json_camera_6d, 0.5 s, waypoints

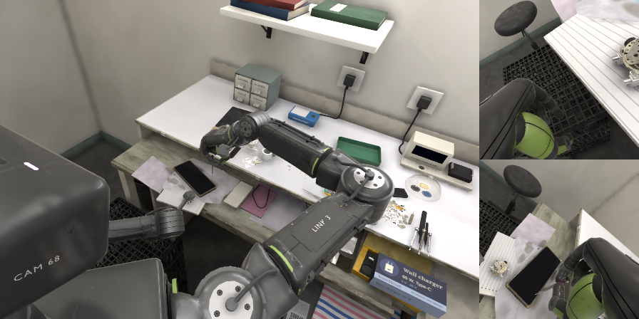R -82 7 870, -14 68 72, -81 -49 32, 0, tips 18 37 106, 19 52 108, 7 45 63, -11 43 56, -22 42 51. L -234 246 935, 14 64 76, 87 29 -40, 12, tips 15 -27 124, 15 -67 125, 6 -43 74, -10 -41 66, -22 -39 59. Camera 1544, 7 -74 -67
{"right": {"position": [-0.082, 0.007, 0.870], "rotation": [-0.568, 0.538, -0.623, -0.811, -0.493, 0.315], "gripper": 0.000, "thumb": [0.018, 0.037, 0.106], "index": [0.019, 0.052, 0.108], "middle": [0.007, 0.045, 0.063], "ring": [-0.011, 0.043, 0.056], "little": [-0.022, 0.042, 0.051]}, "left": {"position": [-0.234, 0.246, 0.935], "rotation": [0.473, -0.716, 0.514, 0.871, 0.290, -0.397], "gripper": 0.012, "thumb": [0.015, -0.027, 0.124], "index": [0.015, -0.067, 0.125], "middle": [0.006, -0.043, 0.074], "ring": [-0.010, -0.041, 0.066], "little": [-0.022, -0.039, 0.059]}}

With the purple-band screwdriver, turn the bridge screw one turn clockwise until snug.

{"right": {"position": [-0.116, 0.032, 0.872], "rotation": [-0.009, 0.687, -0.727, -0.984, -0.135, -0.115], "gripper": 0.000, "thumb": [0.019, 0.042, 0.104], "index": [0.020, 0.048, 0.106], "middle": [0.007, 0.045, 0.063], "ring": [-0.011, 0.043, 0.056], "little": [-0.022, 0.042, 0.051]}, "left": {"position": [-0.234, 0.246, 0.935], "rotation": [0.472, -0.716, 0.514, 0.871, 0.289, -0.397], "gripper": 0.013, "thumb": [0.015, -0.027, 0.124], "index": [0.015, -0.066, 0.125], "middle": [0.006, -0.043, 0.074], "ring": [-0.010, -0.041, 0.066], "little": [-0.021, -0.039, 0.059]}}
